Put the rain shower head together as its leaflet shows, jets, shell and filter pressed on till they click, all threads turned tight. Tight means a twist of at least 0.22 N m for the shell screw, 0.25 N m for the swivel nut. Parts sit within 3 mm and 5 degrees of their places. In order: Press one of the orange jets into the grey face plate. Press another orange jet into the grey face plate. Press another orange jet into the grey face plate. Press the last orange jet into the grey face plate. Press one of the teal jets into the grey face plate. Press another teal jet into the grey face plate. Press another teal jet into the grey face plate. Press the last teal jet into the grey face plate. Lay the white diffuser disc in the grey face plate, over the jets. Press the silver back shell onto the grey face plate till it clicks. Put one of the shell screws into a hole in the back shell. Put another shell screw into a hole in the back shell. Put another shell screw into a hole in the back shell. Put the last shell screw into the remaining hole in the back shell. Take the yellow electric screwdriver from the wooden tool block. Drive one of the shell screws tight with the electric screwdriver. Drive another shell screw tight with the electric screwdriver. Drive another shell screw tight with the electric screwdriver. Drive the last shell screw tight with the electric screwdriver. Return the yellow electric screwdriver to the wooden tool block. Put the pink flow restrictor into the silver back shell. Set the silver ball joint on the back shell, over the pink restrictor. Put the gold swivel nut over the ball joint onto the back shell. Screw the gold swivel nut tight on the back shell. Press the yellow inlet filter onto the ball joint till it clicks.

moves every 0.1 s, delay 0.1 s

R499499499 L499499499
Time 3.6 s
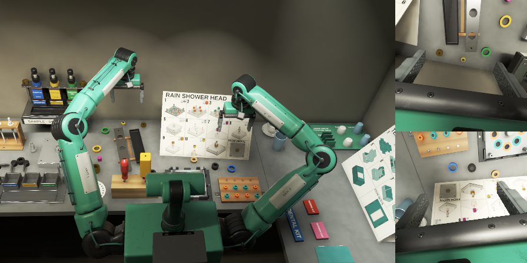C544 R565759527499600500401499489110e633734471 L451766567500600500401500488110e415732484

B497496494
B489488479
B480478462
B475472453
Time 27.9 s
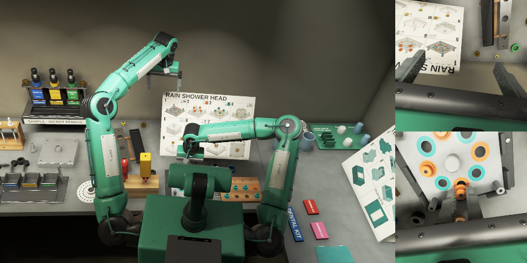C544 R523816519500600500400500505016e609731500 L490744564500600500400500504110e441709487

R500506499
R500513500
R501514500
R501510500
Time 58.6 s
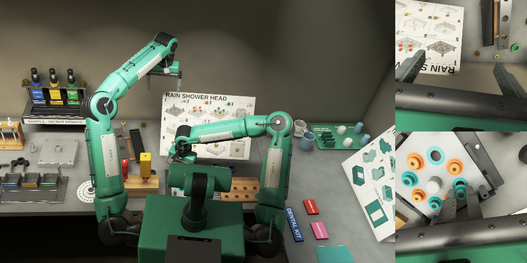C544 R515817516500600500408500538016e600726499 L490744564500600500400500504110e441709487

hold
hold
R502499499
hold
hold
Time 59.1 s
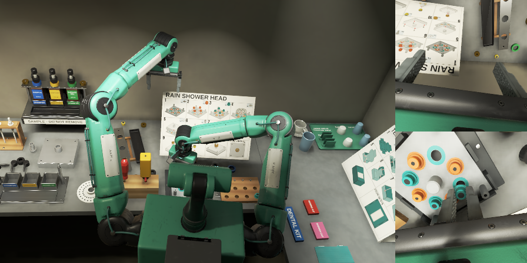C544 R516817515500600500408500538016e600726499 L490744564500600500400500504110e441709487

R501500499
hold
hold
R501505499
R501512500
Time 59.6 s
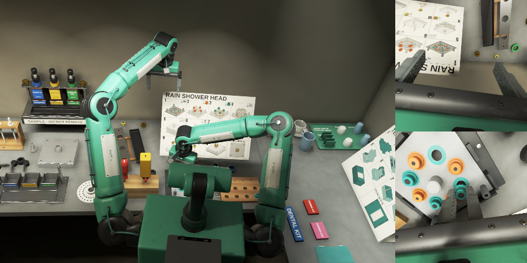C544 R516817516500600500408500538016e600727499 L490744564500600500400500504110e441709487

R500513500
R500511499
R501509499e497503502
R501511499
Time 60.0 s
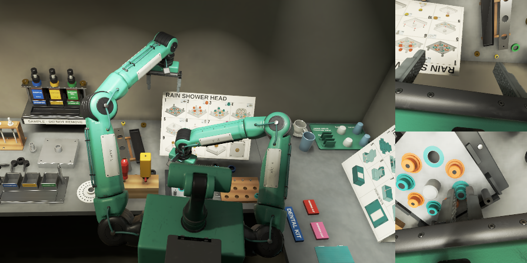C544 R516822516500600500408500538016e599729501 L490744564500600500400500504110e441709487

R500510499
R500513499
hold
R501514499
